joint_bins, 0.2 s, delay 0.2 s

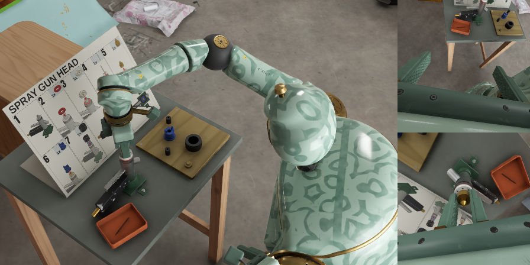R joints 129 14 -99 72 -107 113 169, 603 -64 154, 0 0 -100, -51 86 0, 21. L joints 78 80 31 142 -88 127 -4, 276 272 317, 61 -45 -65, -59 -80 -1, 110. Torso joints 156. Base. Camera 213 651 1125, 17 -64 -75, -96 -27 1

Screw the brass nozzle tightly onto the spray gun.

128 128 128 128 128 128 127 83 128 128 128 128 128 128 128 255 128 128 128 128
